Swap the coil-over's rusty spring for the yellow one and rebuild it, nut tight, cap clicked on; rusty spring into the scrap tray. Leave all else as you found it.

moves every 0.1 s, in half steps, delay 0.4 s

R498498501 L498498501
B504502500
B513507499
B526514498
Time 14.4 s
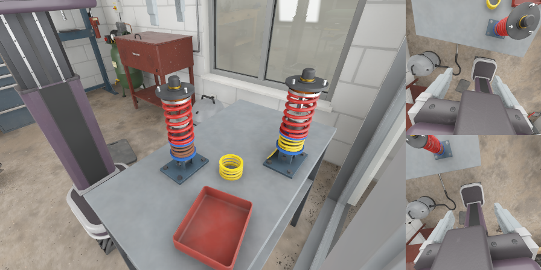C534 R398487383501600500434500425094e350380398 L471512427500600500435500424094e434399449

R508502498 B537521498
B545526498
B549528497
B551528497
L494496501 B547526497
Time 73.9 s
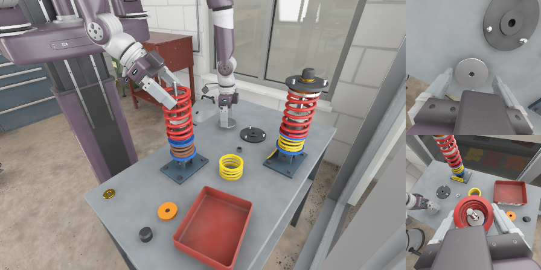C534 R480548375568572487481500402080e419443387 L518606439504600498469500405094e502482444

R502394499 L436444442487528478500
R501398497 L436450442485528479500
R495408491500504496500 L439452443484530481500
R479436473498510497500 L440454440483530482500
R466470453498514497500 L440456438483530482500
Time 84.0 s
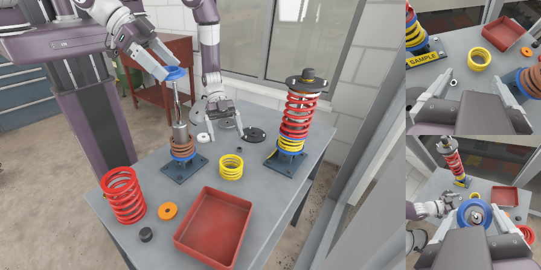C534 R477531374569571485479500402080e408429389 L515596387516563424402500479092e493491437

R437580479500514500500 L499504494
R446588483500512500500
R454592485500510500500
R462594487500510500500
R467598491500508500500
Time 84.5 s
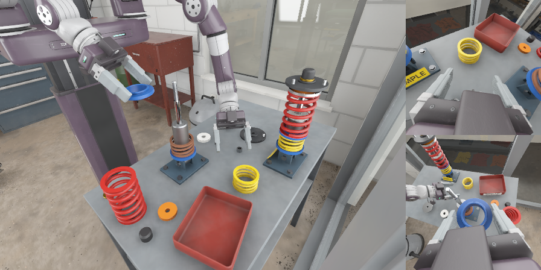C534 R455546366567571476466500406080e407436383 L519601379504561421400500495092e495501435

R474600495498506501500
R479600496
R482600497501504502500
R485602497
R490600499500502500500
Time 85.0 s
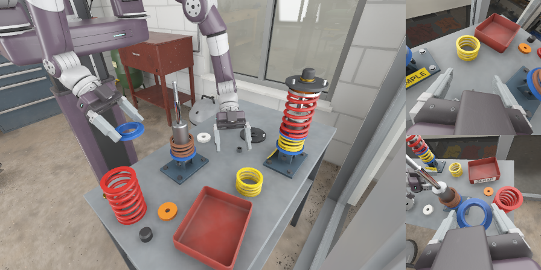C534 R446570362565570471459500409080e415458376 L519601379504561421400500495092e495501435

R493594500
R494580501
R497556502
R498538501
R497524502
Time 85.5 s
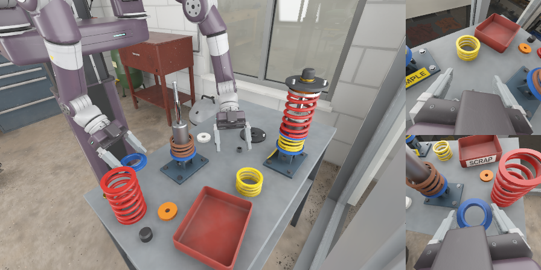C534 R443601361564570469457500410080e417492374 L519601379504561421400500495092e495501435

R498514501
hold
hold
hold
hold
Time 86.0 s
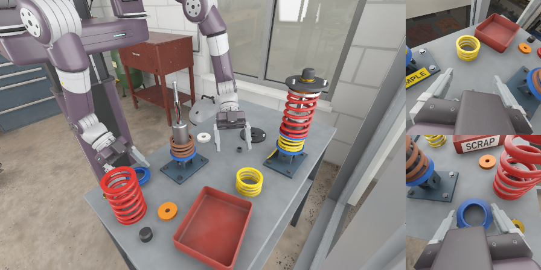C534 R443611361564571469457500410080e416502374 L519601379504561421400500495092e495501435

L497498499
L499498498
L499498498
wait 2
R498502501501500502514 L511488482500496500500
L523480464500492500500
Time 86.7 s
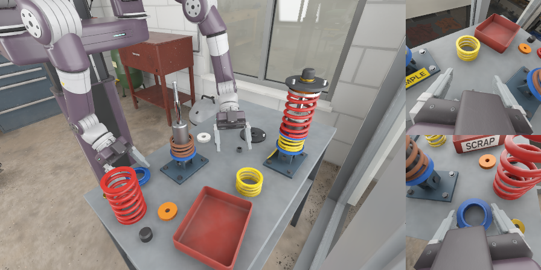C534 R443611361564570469457499410080e416502374 L519601379504561421400500495092e495501435

L531486445500488500500
R499494498 L532496435500486500500
R497474499 L517506450
R499450503499500498500 L505512474
R509428511498496497500 L499508491
R521416520498492492500
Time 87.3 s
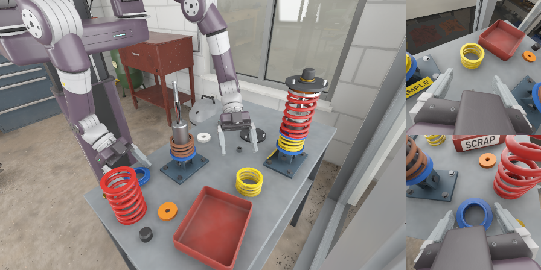C534 R443611361563571469457499410094e417502374 L524599371508561422400500490092e494501431

R542420536497484490500
R561434553497476490500
R575452561497472490500
R583470558497474490500
R582488538499482491500
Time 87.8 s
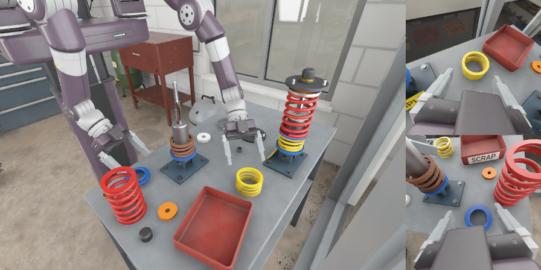C534 R445597363566569471459500409094e418489376 L526601364510562422401500487092e492505427

R577504513500490493500
R570512496
R564514491
R546510492
R527504496
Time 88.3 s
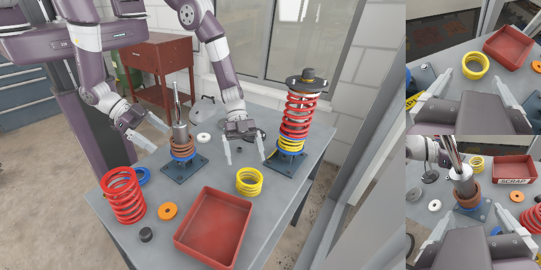C534 R467586377577562484479500402094e425482386 L526601364511562422401500486092e492505427

hold
R500498500
hold
hold
hold
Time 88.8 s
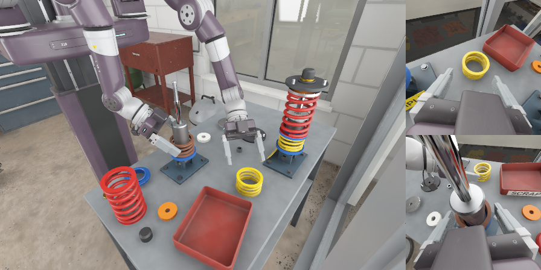C534 R480589375577562485481500402094e428485386 L526602364511562422401500486092e492505427

R502498499 L503506482500494500500
R503498498 L508512463500488500500
R502500496 L509518451500484500500
L511520447499480498500
L509516456499484498500
L506510466500490500500
